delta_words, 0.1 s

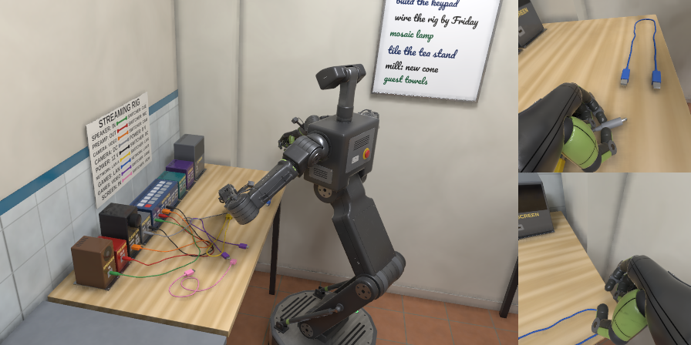R 152 868 2162, -40 88 -26, -51 2 86, 11, tips 17 29 106, 17 65 108, 6 44 74, -10 41 66, -21 39 59. L -21 1030 1796, 45 88 12, 25 1 -97, 0, tips 18 -34 106, 19 -55 107, 7 -43 71, -10 -40 63, -21 -39 57. Base. Camera 1826, 2 42 91, 100 -4 0

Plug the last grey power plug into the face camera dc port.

R right 0 open 1t500500500i500500500m500500500r500500500l499500500 L down 2 tipaway 0 close 1t501483491i503516490m500500498r500500498l501499497 B500500500
